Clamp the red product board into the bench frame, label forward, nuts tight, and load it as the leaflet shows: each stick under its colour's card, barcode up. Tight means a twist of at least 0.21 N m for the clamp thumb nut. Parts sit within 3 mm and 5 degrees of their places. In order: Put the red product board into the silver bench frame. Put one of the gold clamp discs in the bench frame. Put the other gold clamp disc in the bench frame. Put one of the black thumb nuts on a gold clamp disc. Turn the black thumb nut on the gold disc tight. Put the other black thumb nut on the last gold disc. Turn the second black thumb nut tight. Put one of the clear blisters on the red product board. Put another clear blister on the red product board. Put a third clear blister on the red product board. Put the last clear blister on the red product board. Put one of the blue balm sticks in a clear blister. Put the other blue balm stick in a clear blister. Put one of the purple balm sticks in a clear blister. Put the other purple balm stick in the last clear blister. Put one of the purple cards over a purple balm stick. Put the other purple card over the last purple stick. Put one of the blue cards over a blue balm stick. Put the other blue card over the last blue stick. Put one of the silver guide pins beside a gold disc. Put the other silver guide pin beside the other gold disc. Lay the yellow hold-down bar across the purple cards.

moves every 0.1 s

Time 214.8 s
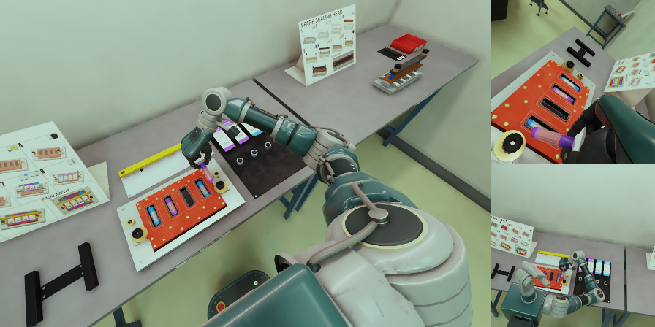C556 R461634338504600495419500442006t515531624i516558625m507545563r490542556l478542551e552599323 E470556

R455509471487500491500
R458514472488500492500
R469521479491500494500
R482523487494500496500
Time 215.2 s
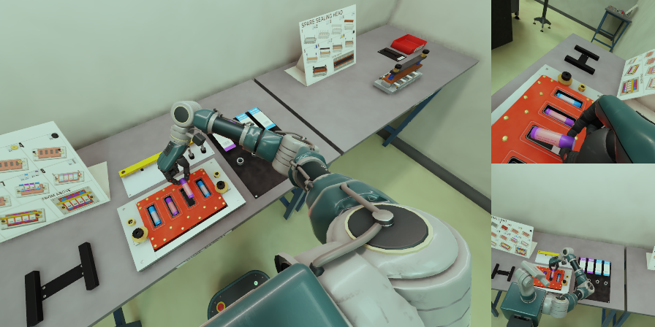C556 R447642328515597479419500442006t515531624i516558625m507545563r490542556l478542551e533603323 E470556

R493515493
hold
hold
hold
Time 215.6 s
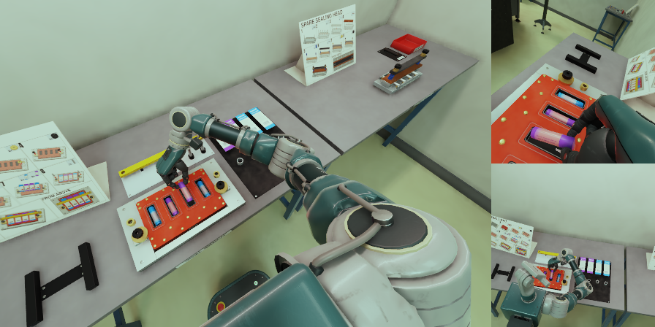C556 R446644327516596478419500442006t515531624i516558625m507545563r490542556l478542551e530604322 E470556

R499507497
R498513496501499499500
R499514496
R499512497
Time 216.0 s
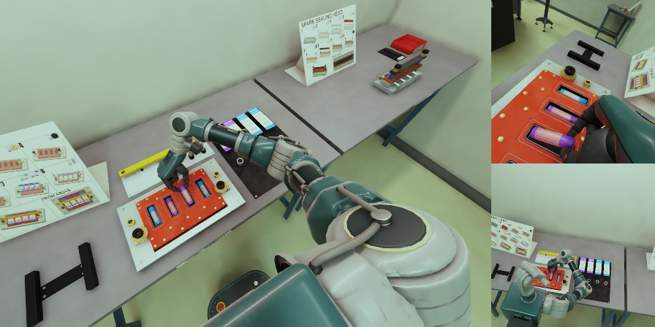C556 R445649326517596478419501441006t515531624i516558625m507545563r490542556l478542551e529605321 E470556

R500510497
R500508498t501510497i501490497m500500499r500501500
R500505499t500503499i500497499m500500499
Rt500499500i500501500m500500501r500499500
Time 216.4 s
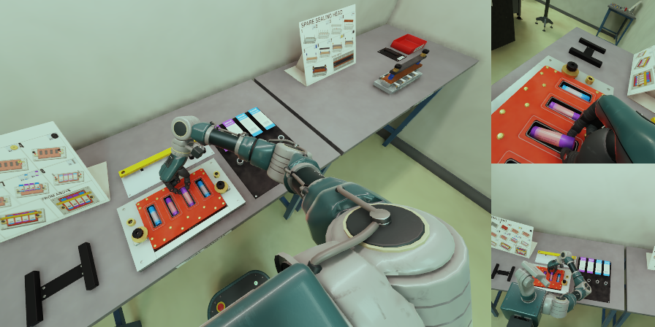C556 R445653326517596478419501441007t515530624i516559625m507545563r490543556l478542551e529607320 E470556

Rt500499500i500501500m500500501r500499500
Rt500498500i500502500
Rt500498500i500502500
Rt500496500i499504500
Rt500497500i499505500m500500502r500499502l500499501
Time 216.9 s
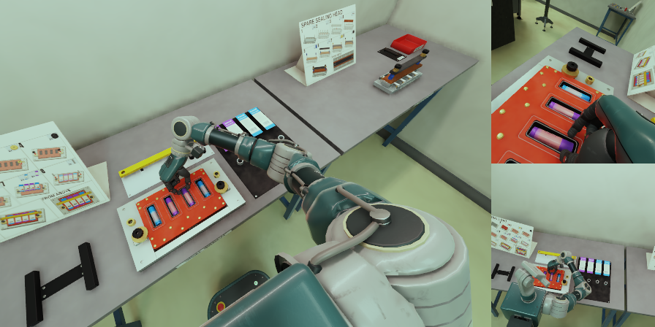C556 R445653326517596478419501441012t515527624i515562625m507545564r490542556l478542551e529607320 E470556

Rt500499500m500498504r500499506l500500503
Ri500503500m500499503r500499505l500499503
Rm500498505l501498506
Rr500500502
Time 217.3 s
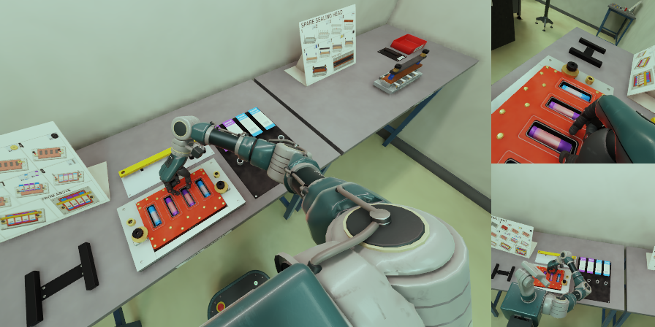C556 R445653326517596478419501441014t515526624i515567625m507543568r491540561l478540555e529607320 E470556

Rm499499504l500500503
Rr500500502l500500502
Rm500500502r499500502
R499499498m500501502
R499494498r500500502
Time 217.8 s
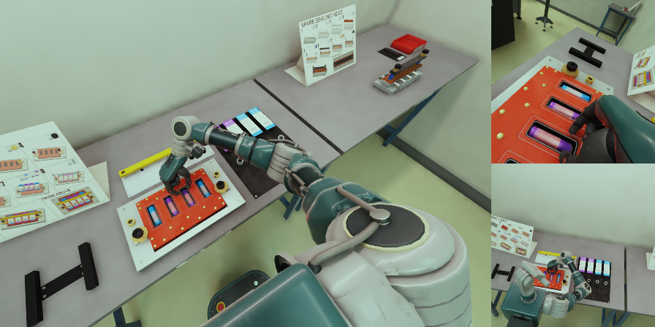C556 R445652326517596478419501441014t515526624i515568626m507542572r490540564l478540559e529607320 E470556

R500489499r500500502
R500486499m500501501
R500487499m500501501
R500492499
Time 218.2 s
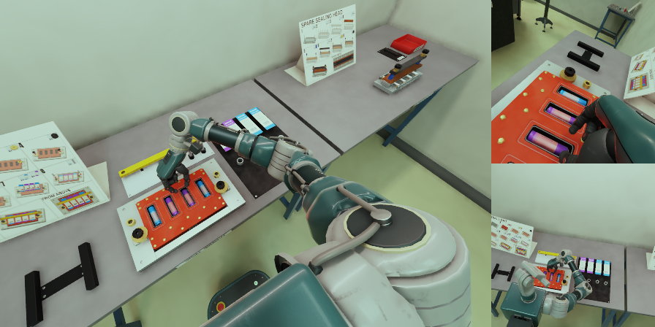C556 R445647326517596479419501441014t515526624i515568626m506543574r490540566l478540559e529605321 E470556

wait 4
R500500498
hold
R499500498
hold
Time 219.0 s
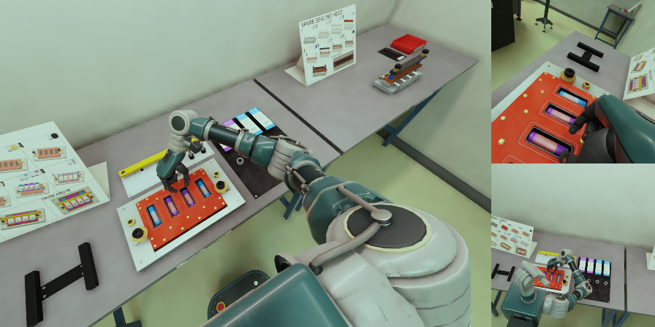C556 R445647326517596478419501441015t515526624i515568626m506544574r490540566l478540559e529605321 E470556

R500500498
hold
Rt505502501i500503500m500500501
Rt528515498i499523500m499502517r500499505l500500501
Rt547534485i503550491m497526544r498509534l500500517
Rt546551468i507562478m496578544r494551554l492521541
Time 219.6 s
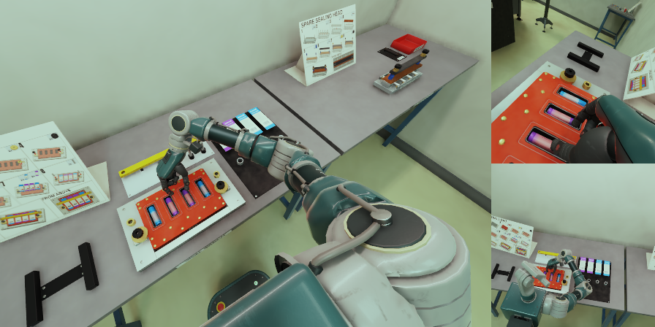C556 R445647326517596478419501441015t543539622i515592625m505547596r490539577l479538564e529605321 E470556

Rt520558457i510547476m499605508r493595531l483564536
Rt495546464i508523484r493588500l481576511
Rt487527479i505509492m502536479r499550482l487556489
Rt491508495i501500501m501507494l497521489
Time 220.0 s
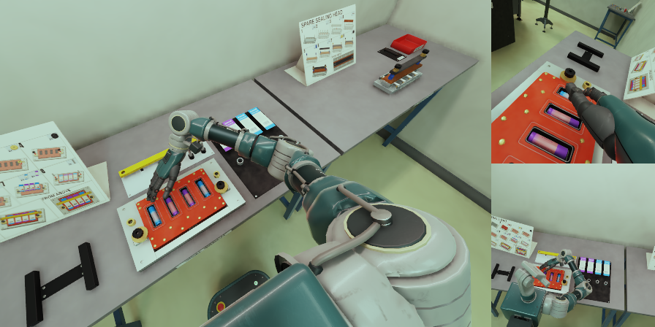C556 R445647326517596478419501441029t561600576i525639602m504650605r482636606l460612594e529605321 E470556

Rt497494505i495478517m500479514r502494504l499503497
Rt494479513i491445527m499431520r502456516l502482509
Rt484465512i492421520m501402487r505414497l511442507
Rt471456501i498432505m502421458r506417460l517427478
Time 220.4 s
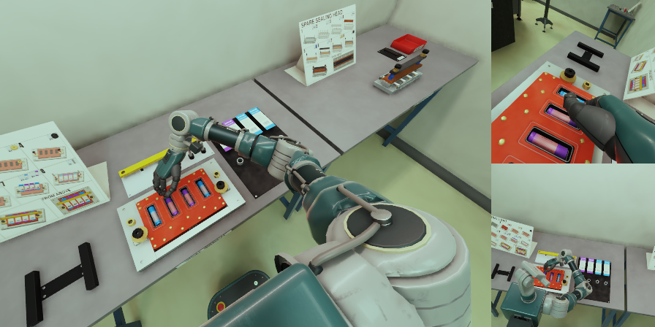C556 R445647326517596478419501441000t551583588i516588628m503581622r484589620l463592602e529605321 E470556

Rt472464493i501461497m503463456r506450451l513446459
Rm501492479l509480466
Rt491490498i500499500m500498493
Rt494497496m500499495r500500494l501500495
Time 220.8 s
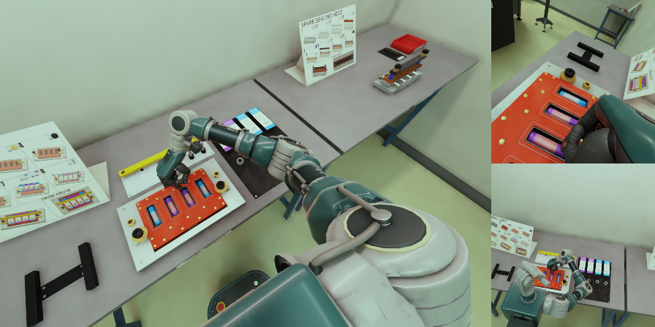C556 R445647326517596478419501441000t525546584i517550625m506544578r490539571l477538563e529605321 E470556

R500499499502500501500t498498498
R500498499505502504500t498499499
R501498499509504506500t499499499e519501500
R502498499512505508500t498499498
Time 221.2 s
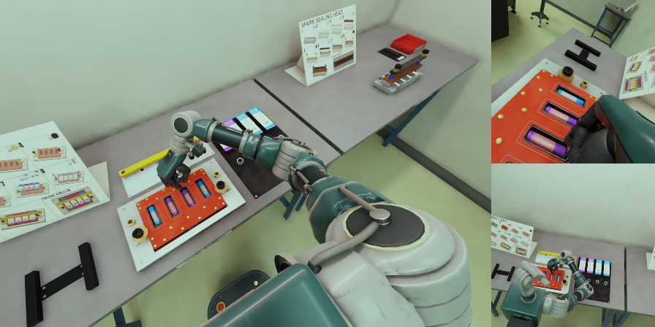C556 R445647326511598485417501444000t522545582i518548625m506543574r490540567l477538560e534606321 E470556

R502498499512505508500
R501498499510504507500t499500499
R500498499507503505500
hold
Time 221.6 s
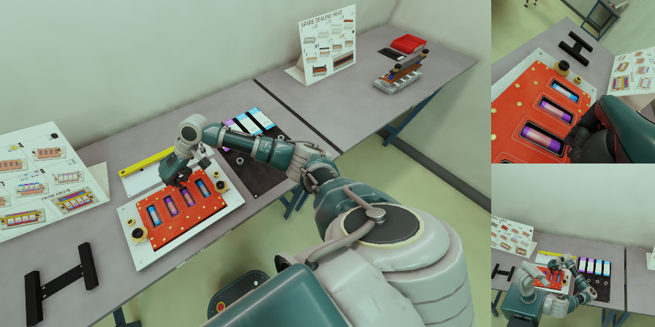C556 R445646327501600500414500449000t521544580i518548625m506543574r490540567l477538560e541607320 E470556

hold
hold
hold
R500509498
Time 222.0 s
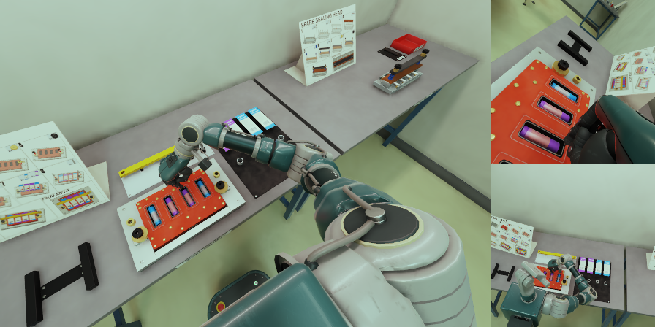C556 R445646327500600500414500449000t521544580i518548625m506543574r490540567l477538560e542607320 E470556

R501519499
R501519499
R500513499
R498507500
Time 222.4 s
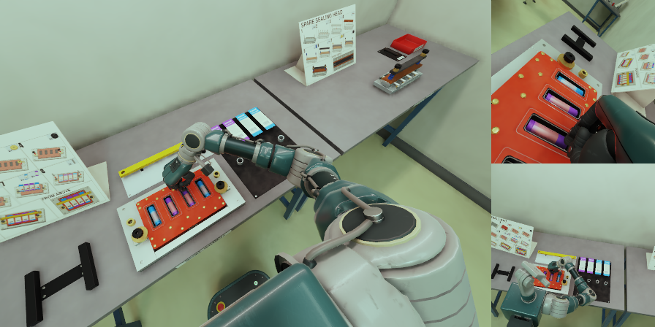C556 R446654327501600500414500449000t521544580i518548625m506543574r490540567l477538560e542609318 E470556

R497503502
R496500503
R496500503
R498500502
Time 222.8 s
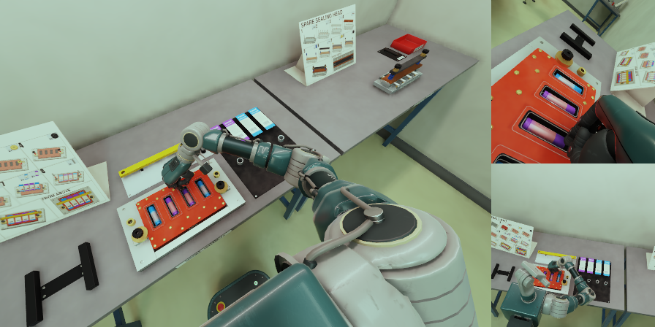C556 R444654329500600500414500449000t521544580i518548625m506543574r490540567l477538560e540609318 E470556

R499499500
R501495498i499500500
R503491495
R506486490
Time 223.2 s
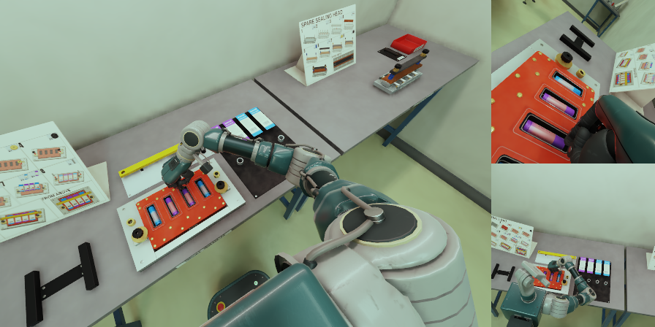C556 R445651327500600500414500449000t521544580i517548625m506543574r490540567l477538560e541609318 E470556

R508483486
R508482486
R507485489500500500500
R504492493
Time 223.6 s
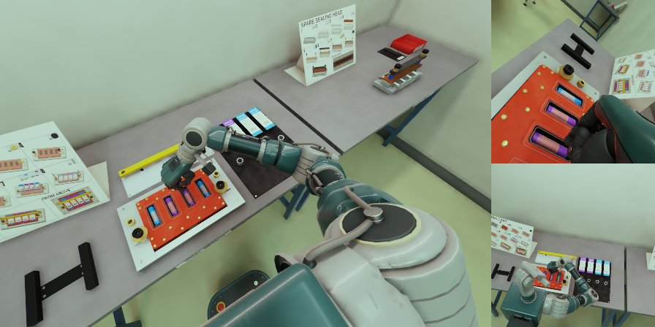C556 R449645323500600500414500449000t521544580i517548625m506543574r490540567l477538560e545607319 E470556

R501497497
hold
hold
R504501505
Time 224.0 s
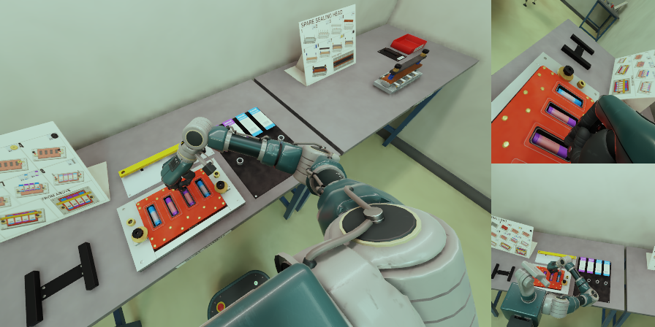C556 R449644323500600500414500449000t521544580i517548625m506543574r490540567l477538560e546607319 E470556

R510501513
R515502520
R517503523
R515502521
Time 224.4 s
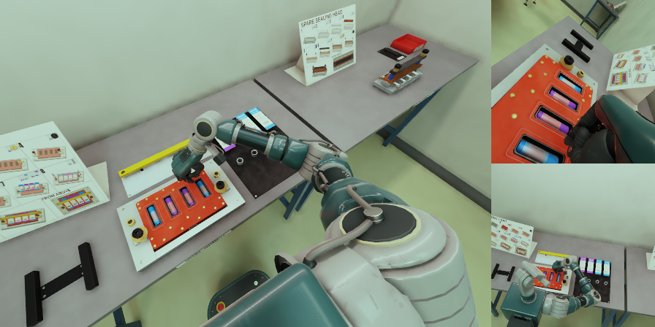C556 R455646332500600500414500449000t521544580i517548625m506543574r490540567l477538560e549606319 E470556

R511501516
R506501508
R502500501
hold
hold
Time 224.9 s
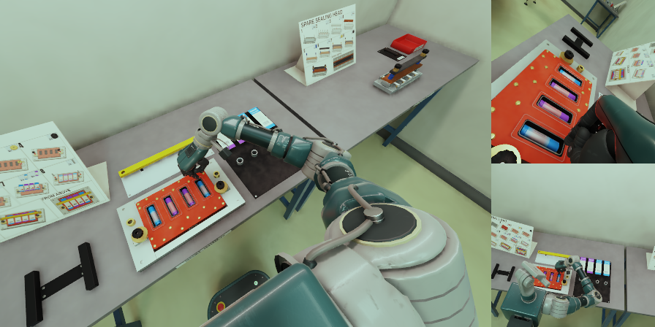C556 R458646336500600500414500449000t521544580i517548625m506543574r490540567l477538560e551604320 E470556

R500509498
R500518498
R500519497
R499513498
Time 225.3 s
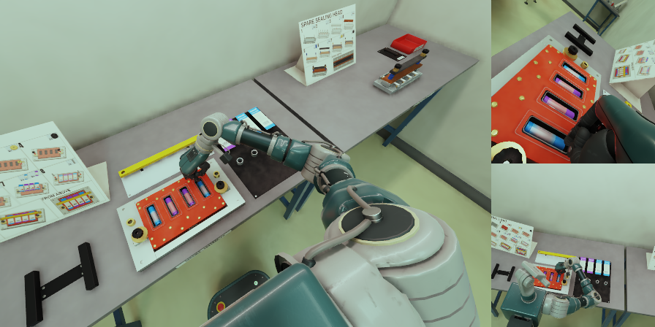C556 R458652335500600500414500449000t521544580i517548625m506543574r490540567l477538560e551606318 E470556

R498507500
R497503502
R497500504
R497499504
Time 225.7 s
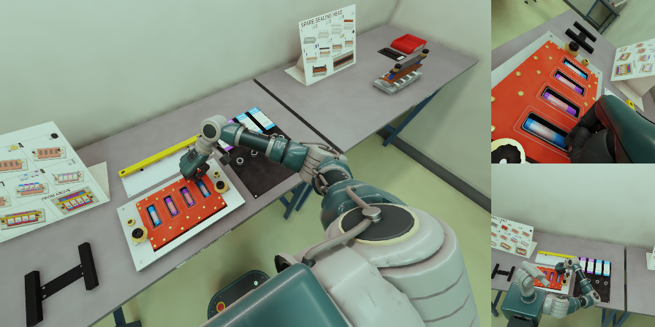C556 R457654337500600500414500449000t521544580i517548625m506543574r490540567l477538560e550607318 E470556

hold
hold
R500495497
R503491494
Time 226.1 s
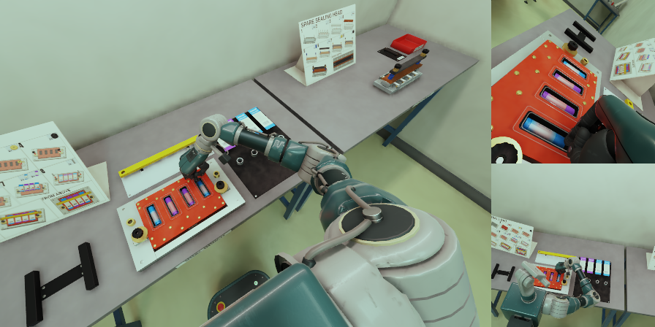C556 R457653337500600500414500449000t521544580i517548624m506543574r490540567l477538560e549607319 E470556

R506486490
R509483487
R508483487
R507485489
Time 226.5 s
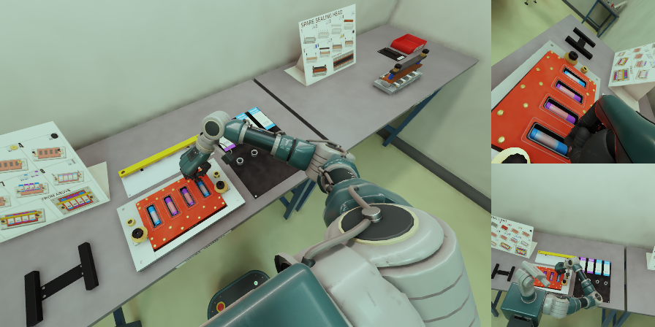C556 R460647333500600500414500449000t521544580i517548624m506543574r490540567l477538560e554605319 E470556

R504491493
hold
hold
R499500498
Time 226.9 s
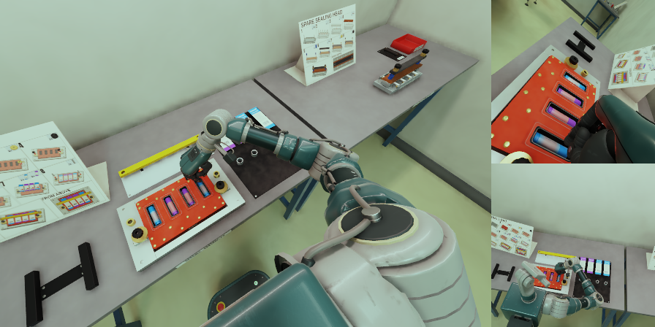C556 R461644331500600500414500449000t521544580i517548624m506543574r490540567l477538560e556604319 E470556

hold
hold
R500494499
R500488499
R500485499
